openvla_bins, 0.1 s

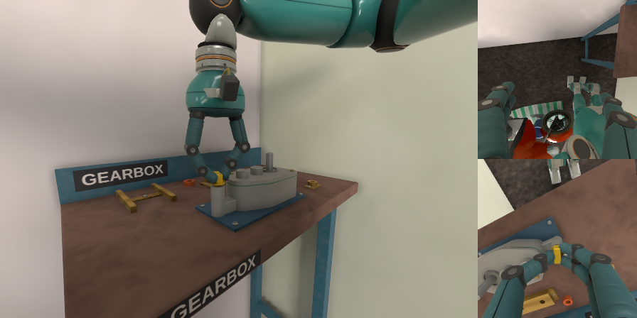R -34 20 307, -1 98 18, -93 6 -36, 4, tips 0 -11 145, 12 10 146, -12 10 146. L -425 -183 -85, 0 99 17, 82 -9 56, 126, tips 0 75 145, 12 -74 147, -12 -74 147. Base. Head -34 10. Camera 150, 0 -99 -17

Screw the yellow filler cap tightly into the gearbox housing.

128 128 128 128 163 134 0 128 128 128 128 128 128 128 128 128 128 128 128 128 128 128 255 128 128 128 128 128 128 128 128 128 128 128 128 128 128
